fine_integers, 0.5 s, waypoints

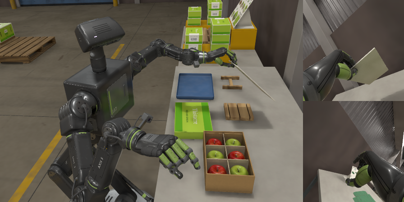R 531 -399 1188, 74 -16 -65, 63 -14 76, 38, tips 15 10 125, 15 83 125, 6 44 75, -10 40 66, -21 39 59. L 515 419 1142, 77 22 -60, -55 -24 -80, 0, tips 16 -41 123, 21 -56 125, 4 -54 124, -12 -52 121, -27 -54 110. Base. Camera 683 -902 1693, -37 78 -50, 92 40 -5
53104,-39898,118826,18539,14945,6940,3816,1511,1022,12471,1505,8324,12547,605,4353,7452,-971,4016,6585,-2119,3924,5941,51494,41907,114239,-19094,13177,-7343,0,1578,-4104,12310,2144,-5598,12486,435,-5434,12398,-1223,-5197,12103,-2714,-5432,10965,0,0,0

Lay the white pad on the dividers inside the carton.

53100,-39902,118816,18539,14944,6940,3778,1508,1030,12472,1513,8307,12553,606,4353,7462,-975,4014,6552,-2094,3922,5941,53393,31310,113490,-14454,18600,-10293,0,1498,-4983,12005,2014,-4581,12080,451,-5077,12215,-1204,-4993,12000,-2704,-5430,10966,-1,-5,-1
